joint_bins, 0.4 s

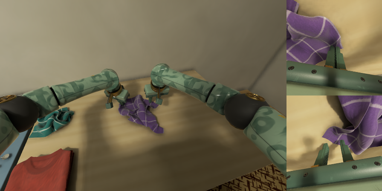R joints 87 9 -81 56 90 -86 60, 674 -57 817, 28 7 -96, -23 97 0, 30. L joints 87 20 -87 64 93 -77 45, 671 116 796, 28 -12 -95, 40 92 0, 2. Torso joints 240. Base. Head 0 42. Camera 192 0 1281, 74 0 -67, 0 -100 0

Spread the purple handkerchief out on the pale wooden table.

128 115 124 111 123 123 175 63 128 128 128 128 128 128 128 0 128 128 128 128 128 128
